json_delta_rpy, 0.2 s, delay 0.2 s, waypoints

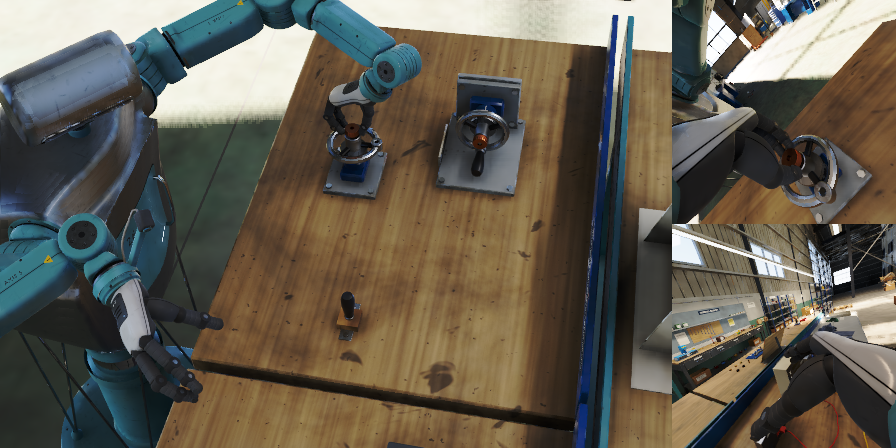R 452 -426 440, 87 -2 -49, 8 -98 18, 96, tips 15 -12 123, 21 106 124, 4 106 125. L 464 331 137, 0 0 -100, 99 -14 0, 26, tips 15 -25 125, 24 -66 125, 6 -66 126. Base. Camera 852 -1076 1507, -20 63 -75, 97 22 -7

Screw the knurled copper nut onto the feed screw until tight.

{"right": {"position": {"x": 0.1, "y": 0.3, "z": -0.1}}, "left": {"position": {"x": -0.1, "y": 0.2, "z": -0.9}, "rotation": {"roll": 0.1, "pitch": -0.5, "yaw": 46.2}, "grip": 0.36, "thumb": {"thumb_x": -0.1, "thumb_y": 3.8, "thumb_z": -0.5}, "index": {"index_x": 0.0, "index_y": -4.1, "index_z": 0.0}, "middle": {"middle_x": 0.0, "middle_y": -6.0, "middle_z": -1.0}}, "base": {"forward": -0.2, "left": 0.2, "turn_left": 0.0}}
